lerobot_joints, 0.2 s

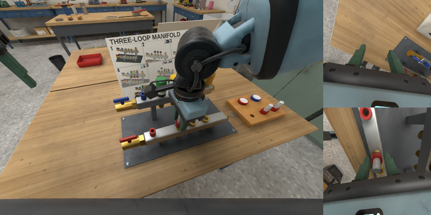R joints 162 19 -118 116 -57 65 151, 401 -58 120, 0 1 -100, 95 32 0, 36. L joints 150 64 -84 113 -63 115 -90, 397 329 262, 0 0 -100, 57 -82 0, 56. Torso joints 359. Base. Head 0 49. Camera 209 0 408, 66 0 -75, 0 -100 0
{"right_j1.pos": 161.6, "right_j2.pos": 19.1, "right_j3.pos": -118.1, "right_j4.pos": 116.0, "right_j5.pos": -57.5, "right_j6.pos": 64.9, "right_j7.pos": 151.1, "right_grip.pos": 32, "left_j1.pos": 150.5, "left_j2.pos": 64.0, "left_j3.pos": -83.5, "left_j4.pos": 112.6, "left_j5.pos": -63.1, "left_j6.pos": 114.9, "left_j7.pos": -90.0, "left_grip.pos": 51, "t1.pos": 359.5, "forward.pos": 0.0, "left.pos": 0.0, "turn_left.pos": 0.0, "pan.pos": 0.0, "tilt.pos": 48.7}

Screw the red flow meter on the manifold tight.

{"right_j1.pos": 161.5, "right_j2.pos": 19.4, "right_j3.pos": -117.9, "right_j4.pos": 116.1, "right_j5.pos": -57.5, "right_j6.pos": 64.8, "right_j7.pos": 150.5, "right_grip.pos": 37, "left_j1.pos": 150.4, "left_j2.pos": 64.0, "left_j3.pos": -83.5, "left_j4.pos": 112.6, "left_j5.pos": -63.1, "left_j6.pos": 114.9, "left_j7.pos": -90.0, "left_grip.pos": 51, "t1.pos": 359.5, "forward.pos": 0.0, "left.pos": -0.2, "turn_left.pos": 0.0, "pan.pos": 0.0, "tilt.pos": 48.7}
